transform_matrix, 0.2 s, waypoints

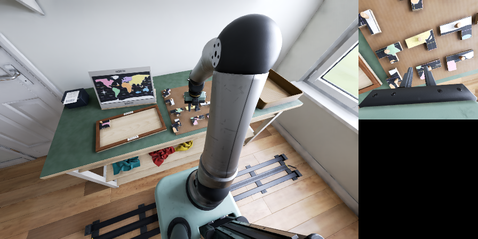R 443 -95 81, 0 1 -100, -24 -97 -1, 28. Base. Camera 3 128 631, 57 -18 -80, -30 -95 0
matrix: 0.970 -0.242 0.003 0.443 -0.242 -0.970 0.007 -0.095 0.002 -0.007 -1.000 0.081; gripper: 0.028
base: 0.000 0.000 0.000

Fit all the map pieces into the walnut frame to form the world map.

matrix: 0.988 -0.156 0.000 0.433 -0.156 -0.988 -0.001 -0.146 0.001 0.001 -1.000 0.078
